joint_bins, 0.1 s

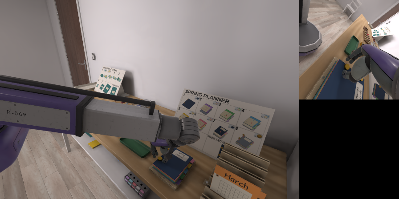R joints 27 78 190 31 -102 -137, 607 -189 59, 10 5 -99, -29 96 2, 32, tips 15 24 122, 24 71 123, 6 71 123, -9 31 78, -18 32 70. Torso joints 693. Base. Camera 345 -559 517, 46 80 -38, 87 -49 1

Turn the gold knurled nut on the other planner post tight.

125 128 134 118 121 109 82 128 130 127 128 127 128 128 127 128 128 128 128 128 128 128 128 128 128 128
